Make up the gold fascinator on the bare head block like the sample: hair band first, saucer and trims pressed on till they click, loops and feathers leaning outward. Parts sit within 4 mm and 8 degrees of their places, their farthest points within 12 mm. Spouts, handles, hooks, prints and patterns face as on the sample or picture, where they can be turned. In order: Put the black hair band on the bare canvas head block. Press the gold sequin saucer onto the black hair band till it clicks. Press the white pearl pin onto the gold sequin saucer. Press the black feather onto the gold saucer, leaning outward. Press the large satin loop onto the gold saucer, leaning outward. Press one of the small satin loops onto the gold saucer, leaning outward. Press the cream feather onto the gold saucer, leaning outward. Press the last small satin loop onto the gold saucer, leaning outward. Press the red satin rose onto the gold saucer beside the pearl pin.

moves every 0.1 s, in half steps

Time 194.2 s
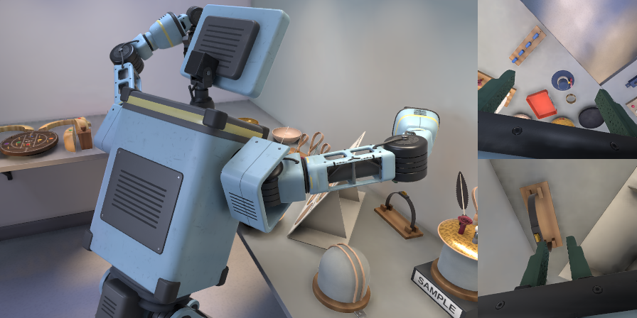C526 R637652516500600500404500473026e600596446 L457588617500600500420500560110e397568587

R544528523 L406528535e430526493
R527520516 L410528533e436526490
R511510506 L431522525e454520491
L456514517e470512493
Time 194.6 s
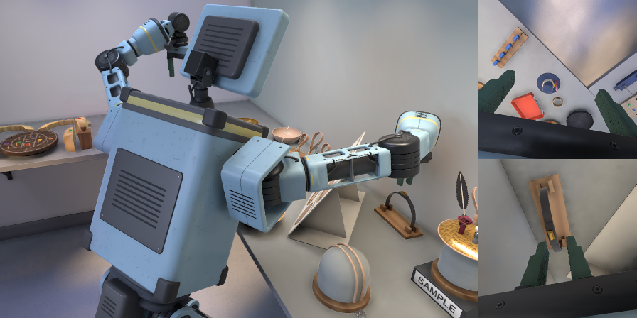C526 R641656518500600500404500473026e599598454 L440593624500600499420500560110e384573585

R502500500 L479504507
hold
hold
hold
R502512500500500498500
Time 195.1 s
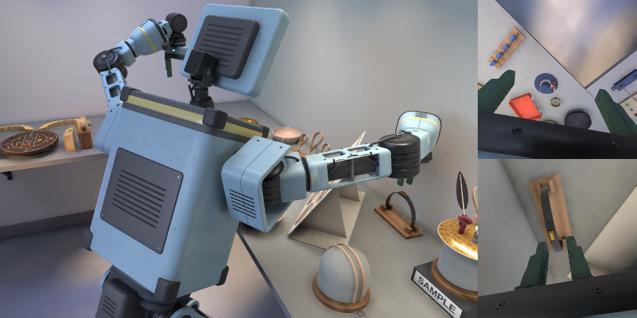C526 R642656519500600500404500473026e599598454 L438594624500600500420500560110e382574584

R504526499
R506534501
R509532503
R507528503
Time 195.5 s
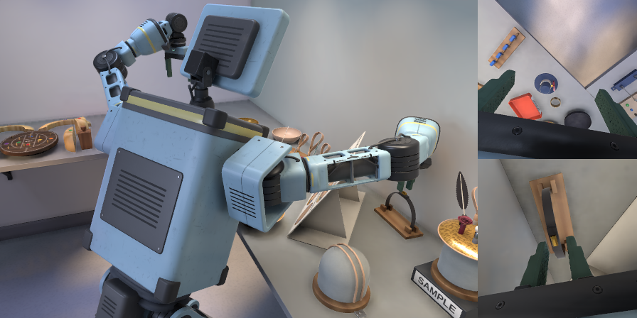C526 R643661519501600500404501473026e599601455 L438594624500600500420500560110e382574584

R506524501
R504516501
hold
R500502502
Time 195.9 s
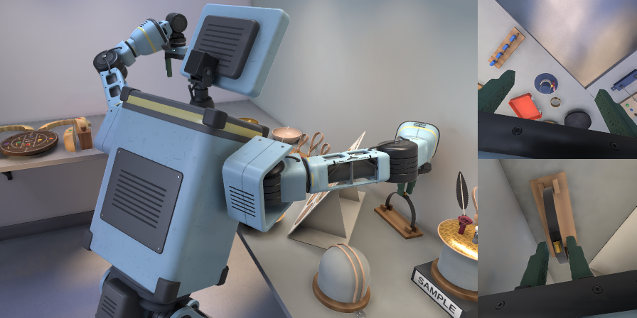C526 R644666519501600500404501473026e599603456 L438594624500600500420500560110e382574584

R500502500502500500474
hold
hold
hold
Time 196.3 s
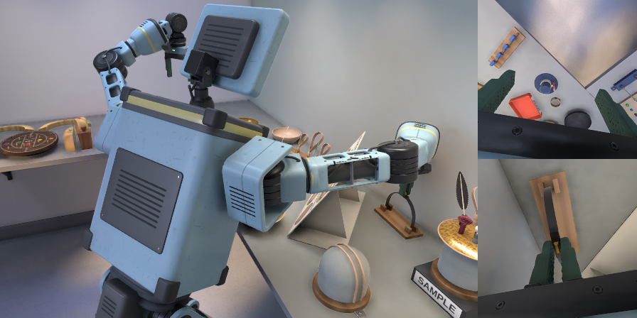C526 R644666519501600501404501473008e600603455 L438594624500600500420500560110e382574584

R500498500
R500492500
R500482500
R500468500
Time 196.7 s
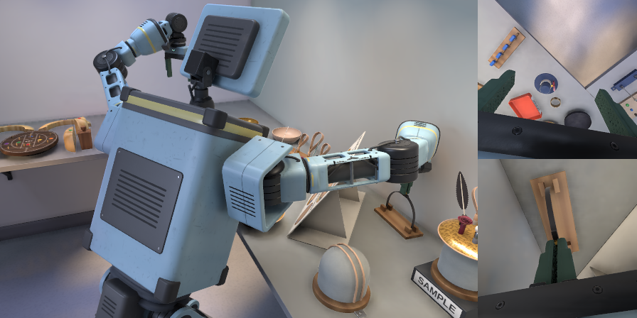C526 R644664519501600501404501473003e600602455 L438594624500600500420500560110e382574584

R500456500
R500456500e499476504
R500464500
R500480500
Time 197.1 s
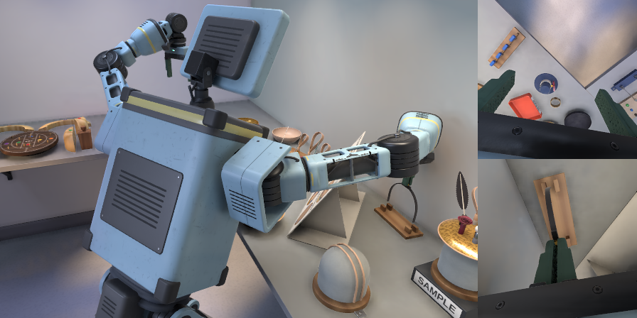C526 R644656519501600501404501473003e599598455 L438594624500600499420500560110e382574585

hold
R500500500
L500502500
R500498500
R495486495500498500500
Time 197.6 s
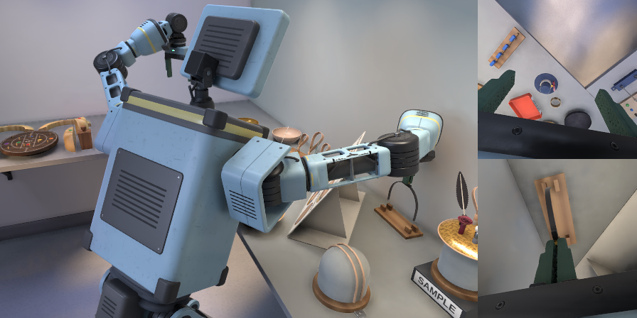C526 R644655519501600501404501473003e599598455 L438594624500600500420500560110e382574584

R490470489500496500500
R480448477500484500500
R472430466498472500500
R468424454498466500500
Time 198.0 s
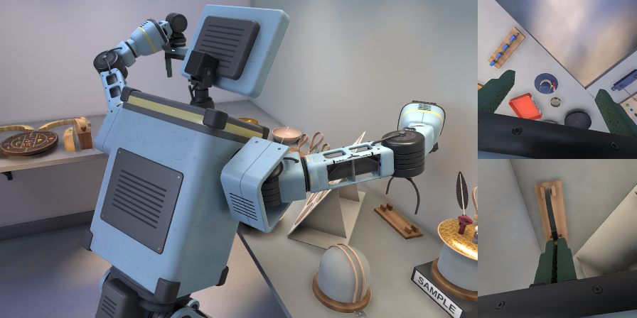C526 R640644514501600500408501462003e599594448 L438594624500600499420500560110e382574585

R467430447500464500500e496472438
R470448442500468502500
R473470444500474502500
R481494455500484502500
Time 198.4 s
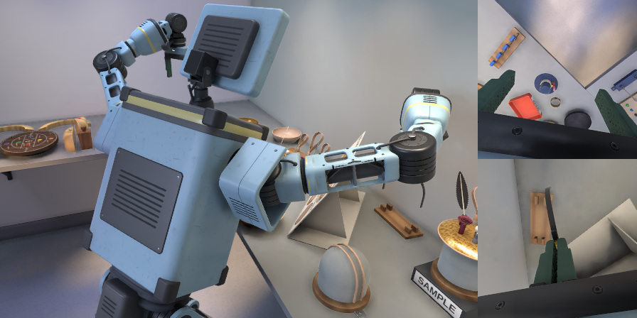C526 R634633503501600501419502441003e598591434 L438594624500600499420500560110e382574584

R486504466500492500500
R493508483
hold
R500500500
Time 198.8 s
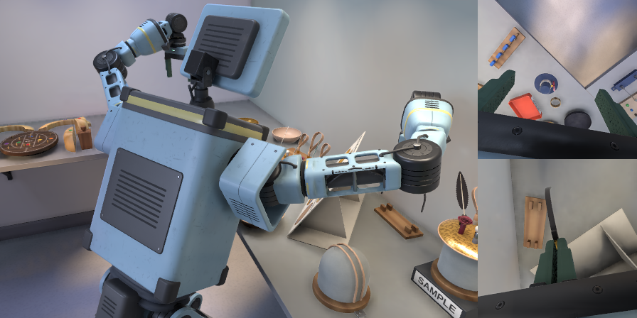C526 R632633498501600501421502438003e598593429 L438594624500600500420500560110e382574584

R500500500
hold
B500503496
B499507490
B499512483
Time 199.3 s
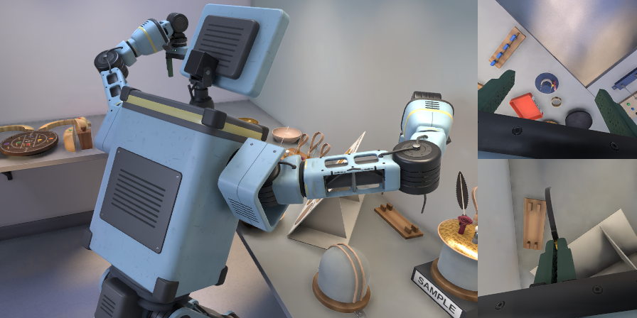C526 R631633496501600501420501440003e596593428 L440594625500600500421500561110e382574586

B499517476
B499522470
B499526464
B499529459
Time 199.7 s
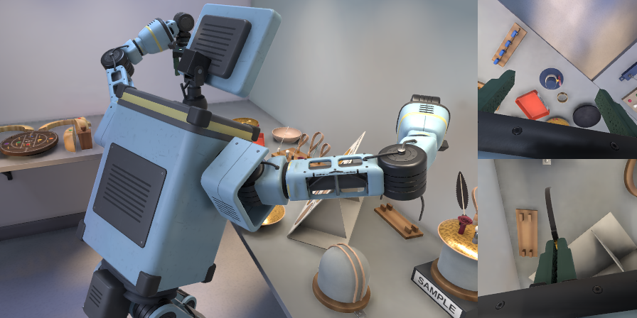C526 R626633486501600501415502447003e585593421 L446594631500600500426500568110e386574597

B499532455
B498534452
B498536449
B499537448
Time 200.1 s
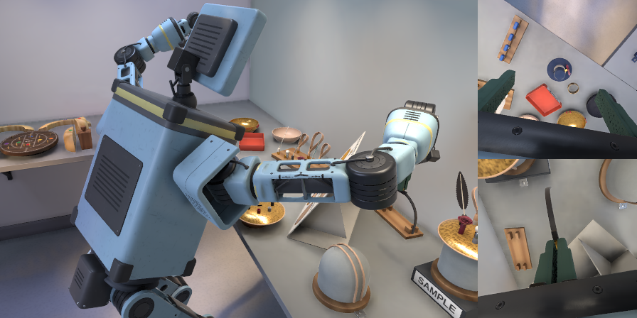C526 R616633472501600501409502458003e565593412 L456594639499600500435500576110e393574615

B499537448
B499537448
B499536450
B499534452
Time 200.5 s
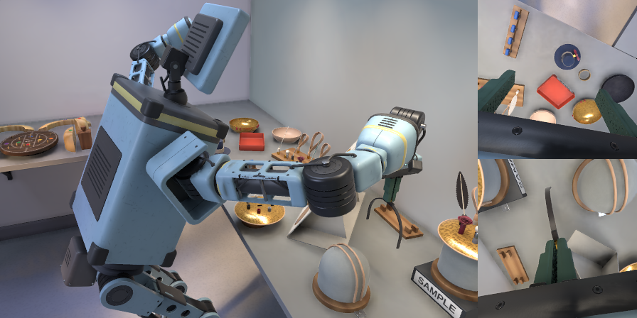C526 R600633456502600500403502474003e542593405 L472594647499600500450500586110e404574633

B499531456
B499528460
B499524465
B499520471
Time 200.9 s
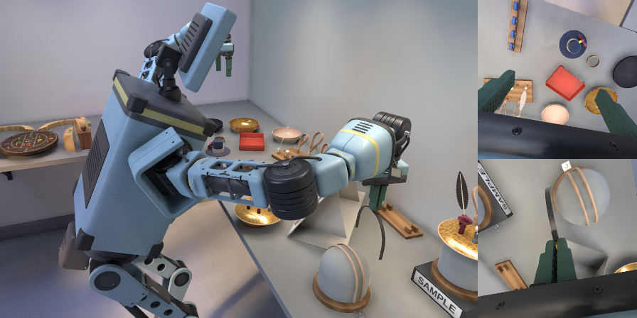C526 R588633445502600500401502486003e524593402 L483594652499600500461500592110e415574645

B499516478
B499511485
B499506491
hold
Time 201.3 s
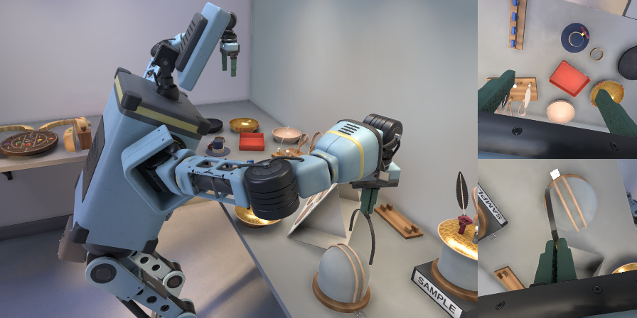C526 R582633442502600500400502491003e516593402 L488594653499600500465500594110e420574650

hold
hold
hold
hold
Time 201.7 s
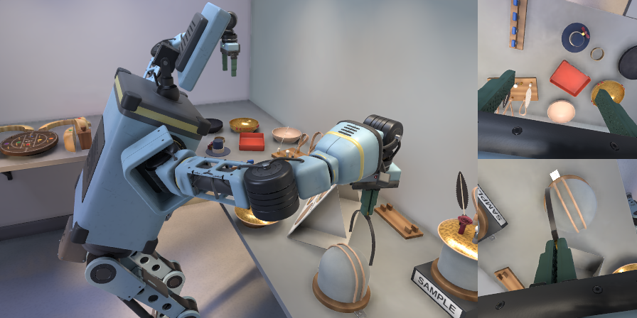C526 R582633441502600500400502491003e516593402 L489594653499600500465500594110e420574650

R489494498500498500500
R481492493500494500500
R476500490500484500500
R474514488500476502500
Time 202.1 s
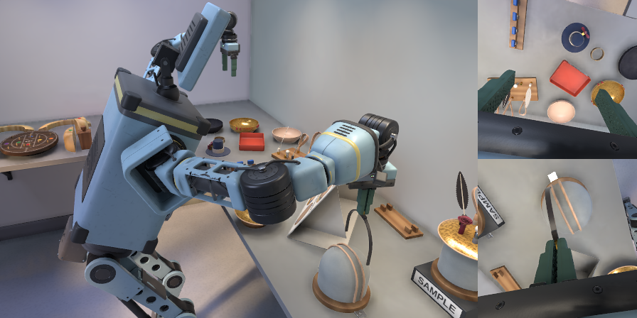C526 R579633440502600500401502485003e514593399 L488594653500600500465500594110e420574650

R474528490500472502500
R476534492500470500500
R483532493500478500500
R487526496500490500500
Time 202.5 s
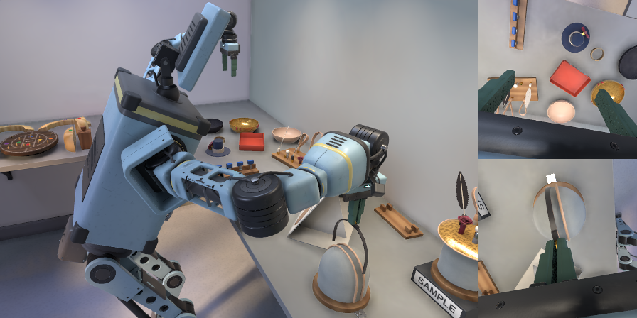C526 R574639438501600500406501466003e510597395 L489594653500600500465500594110e420574650

R494516501500496500500
R498506500
hold
hold
hold
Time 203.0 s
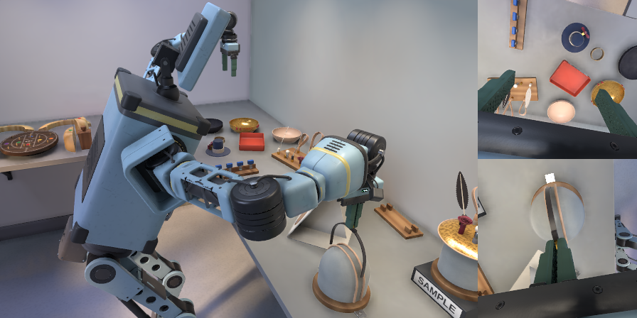C526 R573641438501600500406501465003e510598394 L489594653500600500465500594110e420574650

R502512498
R502526498
R502540498502500502500
R500546500
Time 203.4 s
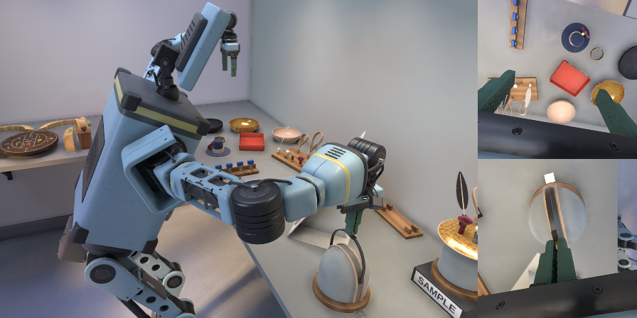C526 R573647438501600501406501465003e510600394 L489594653500600500465500594110e420574650

R500546500
R500540502
R500536500e498502500
R498532500
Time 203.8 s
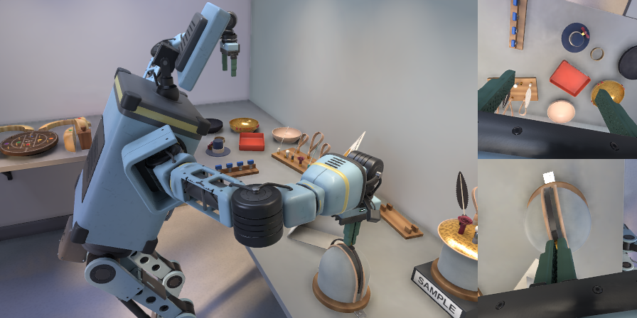C526 R574655438501600501406501465003e509602393 L488594653500600500465500594110e420574650

R498526500
R498524500
R500522500
R498522500
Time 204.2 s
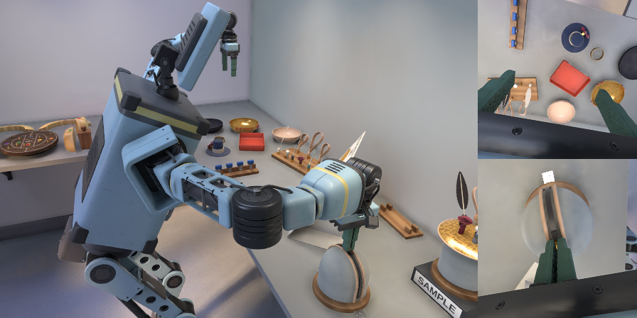C526 R573659438501600501406501465003e509602393 L488594653500600500465500594110e420574650

R498522498
R498528498
hold
R498526498
R498514500
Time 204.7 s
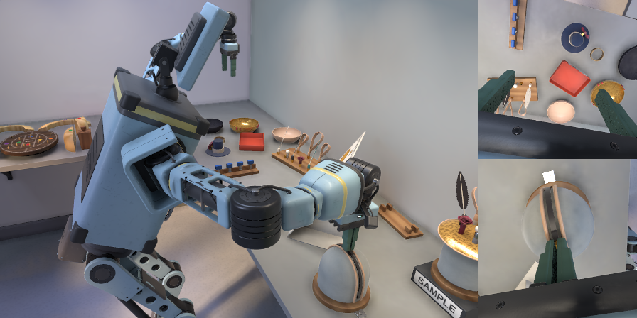C526 R573659438502600501406502465003e509603393 L488594653500600500465500594110e420574650

R500504500500500502533
R500500500500500502500
hold
hold
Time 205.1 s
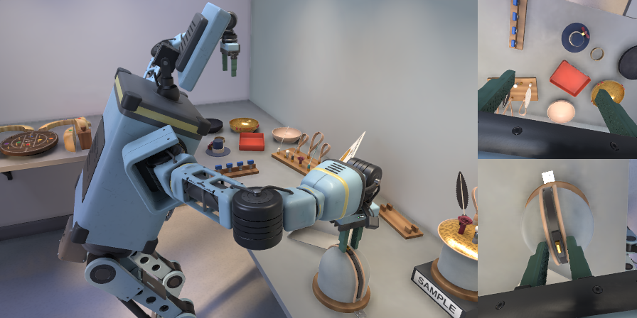C526 R573659438501600501406501465033e509603393 L489594653499600500465500594110e420574650

hold
hold
hold
hold
R496494515
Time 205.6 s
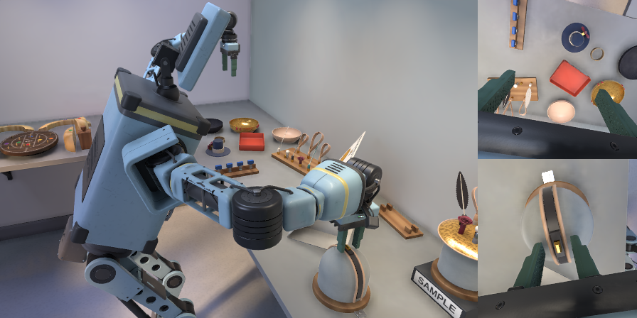C526 R573659438501600501406501465036e509603393 L489594653500600500465500594110e420574650

R487490530
R468488554
R451488571
R435494575498502500500e505490507
